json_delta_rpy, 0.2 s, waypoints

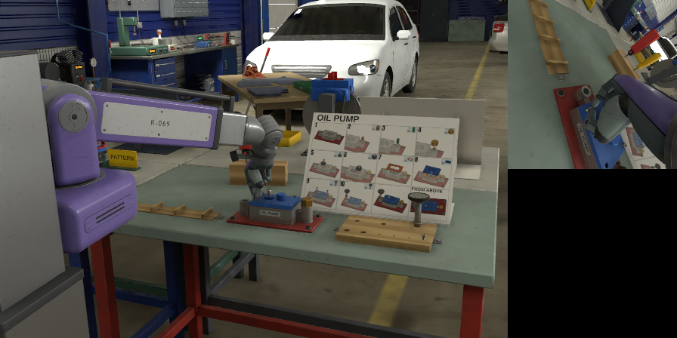R 592 -195 73, 1 -6 -100, 81 58 -3, 0, tips 17 37 104, 19 56 104, 7 34 78, -9 30 70, -18 31 63. Base. Camera -799 -708 563, 90 34 -27, 34 -94 -3

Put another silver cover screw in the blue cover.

{"arm": {"position": {"x": 0.1, "y": -0.2, "z": -1.9}, "thumb": {"thumb_x": -0.1, "thumb_y": 1.9, "thumb_z": -1.9}, "index": {"index_x": 0.3, "index_y": -3.2, "index_z": -2.0}, "middle": {"middle_x": -0.1, "middle_y": -0.3, "middle_z": -0.1}, "ring": {"ring_x": -0.2, "ring_y": -0.2, "ring_z": -1.1}, "little": {"little_x": 1.6, "little_y": -0.3, "little_z": 0.1}}, "base": {"forward": 0.0, "left": -0.2, "turn_left": 0.0}}
